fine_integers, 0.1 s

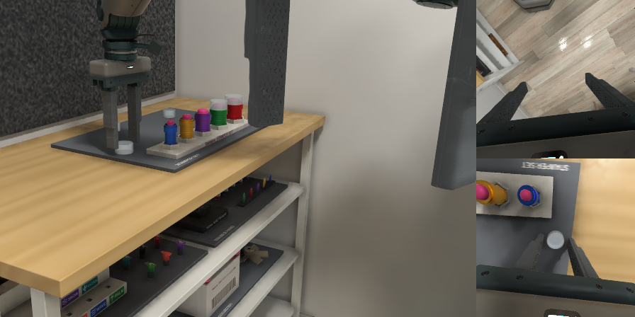R 470 -673 37, 0 0 -100, 94 34 0, 53. L 716 115 266, 0 0 -100, 0 100 0, 128. Base. Camera 951 310 341, -60 -74 -30, -79 62 3
47015,-67333,3675,-17976,-25755,13,5282,71627,11466,26606,15,-31397,-20,12800,0,0,0

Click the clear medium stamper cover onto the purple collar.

47016,-67383,2724,-17968,-25763,17,5282,71622,11456,26606,15,-31407,-3,12800,1,3,3
